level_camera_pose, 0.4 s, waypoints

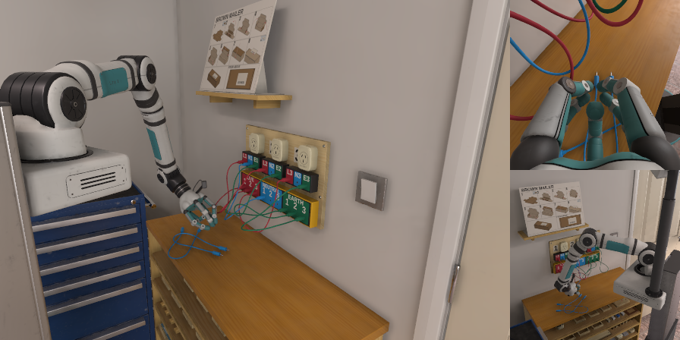R -156 503 1089, 67 66 -34, -75 60 -28, 21, tips 0 -18 147, 17 -5 147, 9 13 146, 12 -17 93, -16 -5 146. Camera 593, 0 26 97, 100 -2 0
R461626522567566466425560472021t500500500i500500500m500500500r500500500l500500500

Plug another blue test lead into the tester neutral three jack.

R461636522565567464424560475021l500501501
